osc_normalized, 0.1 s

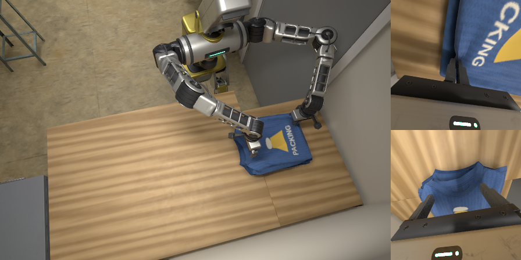R 494 16 124, 0 10 -100, -100 10 1, 110. L 462 315 67, 0 -1 -100, -13 -99 1, 5. Base. Camera 748 -375 1223, -34 16 -93, 36 93 3

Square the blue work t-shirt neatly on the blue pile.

[0.000, 0.000, 0.000, 0.000, 0.000, 0.000, -1.00, 0.003, 0.018, 0.000, 0.000, 0.000, 0.000, 0.93, 0.000, 0.000, 0.000]
